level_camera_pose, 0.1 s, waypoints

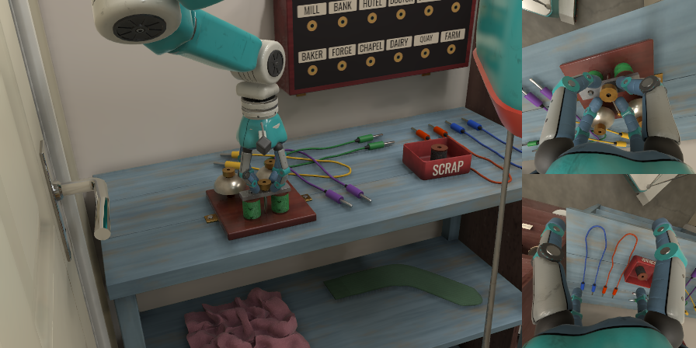R 511 343 961, 0 100 0, -98 0 22, 126, tips 0 -73 123, 72 0 123, 0 72 123, -72 0 123. L -19 445 840, 0 100 -1, -67 -1 -74, 30, tips 0 22 123, 22 0 123, 0 -22 123, -22 0 123. Base. Camera 1324, -2 45 89, 100 5 0
R628586490500600500402500522126t500500500i500500500m500500500r500500500 L495611460500600499433499426030t500500500i500500500m500500500r500500500 B500500500

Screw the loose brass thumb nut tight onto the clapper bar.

L495611460501600499516499401030m500501500 B499500500
